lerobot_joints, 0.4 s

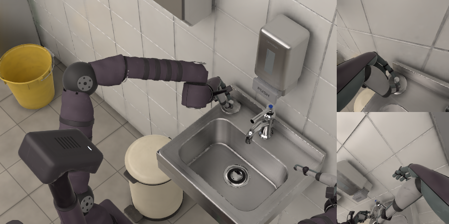R joints 13 -3 -6 100 67 49 -20, 569 -256 1145, 29 92 -27, 96 -29 4, 114, tips 15 -24 137, 21 109 141, 4 109 141, -13 110 136, -28 111 118. L joints 15 26 30 99 95 -42 -59, 681 159 905, 40 -33 -86, -63 -77 0, 4, tips 15 -27 139, 15 -56 140, 7 -35 72, -9 -33 63, -22 -32 57. Torso joints 393. Camera -229 -599 2405, 39 46 -80, 73 -68 -4
{"right_j1.pos": 13.2, "right_j2.pos": -3.1, "right_j3.pos": -6.1, "right_j4.pos": 100.1, "right_j5.pos": 67.1, "right_j6.pos": 49.4, "right_j7.pos": -19.6, "right_grip.pos": 100, "right_thumb_x.pos": 15.1, "right_thumb_y.pos": -24.4, "right_thumb_z.pos": 137.4, "right_index_x.pos": 21.1, "right_index_y.pos": 109.2, "right_index_z.pos": 140.6, "right_middle_x.pos": 3.9, "right_middle_y.pos": 109.5, "right_middle_z.pos": 140.5, "right_ring_x.pos": -12.6, "right_ring_y.pos": 110.0, "right_ring_z.pos": 135.9, "right_little_x.pos": -28.1, "right_little_y.pos": 111.1, "right_little_z.pos": 118.2, "left_j1.pos": 15.3, "left_j2.pos": 25.7, "left_j3.pos": 29.7, "left_j4.pos": 98.9, "left_j5.pos": 94.7, "left_j6.pos": -42.3, "left_j7.pos": -59.1, "left_grip.pos": 4, "left_thumb_x.pos": 15.0, "left_thumb_y.pos": -26.5, "left_thumb_z.pos": 139.3, "left_index_x.pos": 14.8, "left_index_y.pos": -56.4, "left_index_z.pos": 139.9, "left_middle_x.pos": 6.9, "left_middle_y.pos": -35.3, "left_middle_z.pos": 72.2, "left_ring_x.pos": -9.2, "left_ring_y.pos": -33.1, "left_ring_z.pos": 63.2, "left_little_x.pos": -22.1, "left_little_y.pos": -32.4, "left_little_z.pos": 57.4, "t1.pos": 393.3}

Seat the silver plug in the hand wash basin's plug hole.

{"right_j1.pos": 13.2, "right_j2.pos": -3.1, "right_j3.pos": -6.1, "right_j4.pos": 100.1, "right_j5.pos": 67.1, "right_j6.pos": 49.4, "right_j7.pos": -19.6, "right_grip.pos": 100, "right_thumb_x.pos": 15.1, "right_thumb_y.pos": -24.4, "right_thumb_z.pos": 137.4, "right_index_x.pos": 21.1, "right_index_y.pos": 109.2, "right_index_z.pos": 140.6, "right_middle_x.pos": 3.9, "right_middle_y.pos": 109.5, "right_middle_z.pos": 140.5, "right_ring_x.pos": -12.6, "right_ring_y.pos": 110.0, "right_ring_z.pos": 135.9, "right_little_x.pos": -28.1, "right_little_y.pos": 111.1, "right_little_z.pos": 118.2, "left_j1.pos": 18.1, "left_j2.pos": 16.5, "left_j3.pos": 33.0, "left_j4.pos": 107.8, "left_j5.pos": 100.7, "left_j6.pos": -37.7, "left_j7.pos": -65.0, "left_grip.pos": 0, "left_thumb_x.pos": 15.9, "left_thumb_y.pos": -38.7, "left_thumb_z.pos": 136.4, "left_index_x.pos": 16.4, "left_index_y.pos": -44.5, "left_index_z.pos": 135.4, "left_middle_x.pos": 6.9, "left_middle_y.pos": -36.3, "left_middle_z.pos": 66.4, "left_ring_x.pos": -9.2, "left_ring_y.pos": -34.2, "left_ring_z.pos": 59.7, "left_little_x.pos": -22.2, "left_little_y.pos": -33.5, "left_little_z.pos": 53.9, "t1.pos": 393.3}
